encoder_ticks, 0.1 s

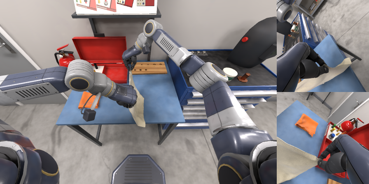R joints 5 86 -65 45 97 -80 -49, 593 49 1077, 0 0 -100, 6 100 0, 0, tips 14 41 124, 16 52 126, 6 45 63, -10 43 56, -22 42 51. L joints 51 98 -83 125 101 -53 -18, 341 45 1072, 18 0 -98, -1 100 -1, 0, tips 15 -42 126, 16 -54 126, 7 -45 63, -10 -43 56, -22 -42 51. Torso joints 617. Base. Head 0 52. Camera 110 1 1471, 61 0 -79, 0 -100 0
2103,3022,1308,2561,3147,1143,1491,0,14,41,124,16,52,126,6,45,63,-10,43,56,-22,42,51,2624,3158,1105,3467,3200,1445,1841,0,15,-42,126,16,-54,126,7,-45,63,-10,-43,56,-22,-42,51,617,0,0,2048,2048,2639

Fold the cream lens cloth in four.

2102,3045,1320,2552,3152,1121,1497,0,16,51,120,19,40,121,6,45,63,-11,42,56,-21,41,51,2616,3177,1152,3455,3239,1415,1847,0,16,-57,120,19,-37,120,7,-45,63,-10,-43,56,-22,-42,51,617,0,0,2048,2047,2639
